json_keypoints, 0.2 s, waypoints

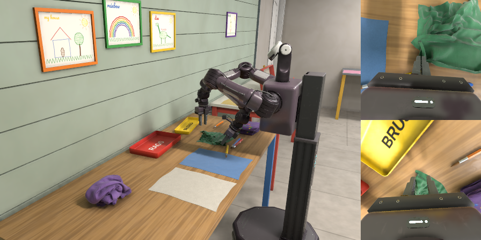R 569 -85 846, 0 0 -100, -46 -89 0, 30. L 350 72 804, 53 0 -85, 2 -100 2, 2. Base. Camera -280 1641 1486, 49 -82 -31, -86 -51 0
{"right": {"points": [569.5, -84.6, 966.1, 580.6, -62.9, 846.0, 557.7, -107.2, 846.2]}, "left": {"points": [286.5, 72.4, 905.9, 350.2, 61.5, 804.3, 349.6, 83.2, 803.9]}, "base": [0.0, 0.0, 0.000]}

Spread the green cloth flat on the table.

{"right": {"points": [569.0, -82.0, 954.2, 577.0, -58.2, 834.2, 561.5, -105.5, 834.2]}, "left": {"points": [287.2, 72.4, 905.5, 350.8, 62.4, 803.7, 350.3, 82.4, 803.4]}, "base": [-0.2, 0.0, 0.000]}
